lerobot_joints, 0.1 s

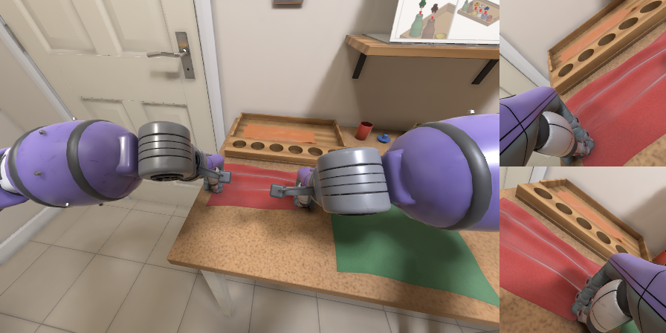R joints 136 39 -107 132 -130 82 -79, 478 -72 15, 1 0 -100, 100 -3 1, 0, tips 15 50 120, 23 52 125, 4 56 125, -12 49 122. L joints 110 54 -77 132 46 -86 74, 495 137 15, 0 0 -100, -100 3 0, 0, tips 13 -48 124, 22 -50 126, 4 -48 125, -13 -47 122. Torso joints 252. Base. Head 8 42. Camera 213 12 360, 74 10 -67, 14 -99 0
{"right_j1.pos": 136.3, "right_j2.pos": 39.0, "right_j3.pos": -106.8, "right_j4.pos": 132.5, "right_j5.pos": -130.0, "right_j6.pos": 82.1, "right_j7.pos": -78.6, "right_grip.pos": 0, "right_thumb_x.pos": 14.6, "right_thumb_y.pos": 50.1, "right_thumb_z.pos": 120.2, "right_index_x.pos": 22.8, "right_index_y.pos": 52.2, "right_index_z.pos": 124.5, "right_middle_x.pos": 3.7, "right_middle_y.pos": 56.2, "right_middle_z.pos": 125.2, "right_ring_x.pos": -12.4, "right_ring_y.pos": 49.3, "right_ring_z.pos": 121.9, "left_j1.pos": 109.8, "left_j2.pos": 53.6, "left_j3.pos": -77.2, "left_j4.pos": 131.9, "left_j5.pos": 45.9, "left_j6.pos": -86.0, "left_j7.pos": 74.4, "left_grip.pos": 0, "left_thumb_x.pos": 13.5, "left_thumb_y.pos": -47.7, "left_thumb_z.pos": 124.1, "left_index_x.pos": 21.6, "left_index_y.pos": -50.4, "left_index_z.pos": 125.7, "left_middle_x.pos": 4.2, "left_middle_y.pos": -48.0, "left_middle_z.pos": 125.4, "left_ring_x.pos": -12.7, "left_ring_y.pos": -46.8, "left_ring_z.pos": 121.8, "t1.pos": 251.9, "forward.pos": 0.0, "left.pos": 0.0, "turn_left.pos": 0.0, "pan.pos": 8.0, "tilt.pos": 42.0}

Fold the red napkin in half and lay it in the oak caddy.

{"right_j1.pos": 136.0, "right_j2.pos": 39.1, "right_j3.pos": -107.1, "right_j4.pos": 132.4, "right_j5.pos": -130.1, "right_j6.pos": 82.0, "right_j7.pos": -78.6, "right_grip.pos": 0, "right_thumb_x.pos": 18.7, "right_thumb_y.pos": 68.7, "right_thumb_z.pos": 110.3, "right_index_x.pos": 19.6, "right_index_y.pos": 36.9, "right_index_z.pos": 117.7, "right_middle_x.pos": 4.9, "right_middle_y.pos": 46.0, "right_middle_z.pos": 120.6, "right_ring_x.pos": -12.4, "right_ring_y.pos": 49.3, "right_ring_z.pos": 121.9, "left_j1.pos": 110.4, "left_j2.pos": 53.5, "left_j3.pos": -76.6, "left_j4.pos": 132.0, "left_j5.pos": 46.9, "left_j6.pos": -86.5, "left_j7.pos": 74.1, "left_grip.pos": 0, "left_thumb_x.pos": 19.3, "left_thumb_y.pos": -79.6, "left_thumb_z.pos": 107.8, "left_index_x.pos": 18.9, "left_index_y.pos": -29.0, "left_index_z.pos": 115.9, "left_middle_x.pos": 5.1, "left_middle_y.pos": -38.4, "left_middle_z.pos": 119.8, "left_ring_x.pos": -12.7, "left_ring_y.pos": -47.6, "left_ring_z.pos": 121.7, "t1.pos": 251.8, "forward.pos": 0.1, "left.pos": 0.0, "turn_left.pos": 0.0, "pan.pos": 8.0, "tilt.pos": 42.1}
